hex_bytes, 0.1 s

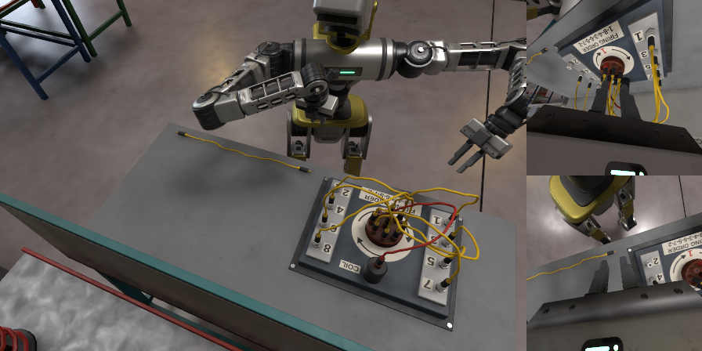R 128 741 753, 15 95 27, 88 0 -47, 21. L 494 762 576, -51 82 -26, 45 1 -89, 21. Base. Camera 1033, -4 80 59, 100 5 0

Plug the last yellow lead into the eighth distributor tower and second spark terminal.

76C6EE86585C8B674ACF477D79281380080E800CE3800800800
